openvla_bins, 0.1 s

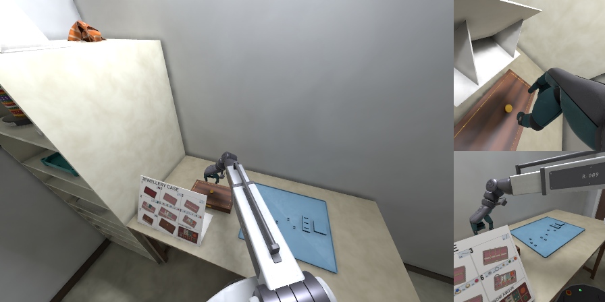R -98 189 969, 0 77 63, -96 -17 21, 27, tips 15 15 122, 15 79 123, 6 36 86, -8 31 78, -18 32 70. Base. Camera 934, 0 -78 -63

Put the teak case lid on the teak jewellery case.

done
